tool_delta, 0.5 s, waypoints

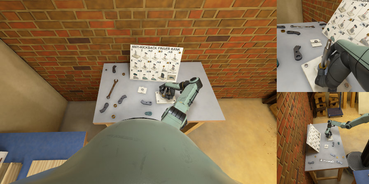R 204 826 488, -35 90 -25, -61 -2 79, 16, tips 23 31 129, 24 79 130, 8 54 76, -13 52 68. Base. Camera 1709, 0 85 53, 100 0 0

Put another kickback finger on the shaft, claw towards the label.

R532502433500500500524t495483516i497519513m500499513r500497511
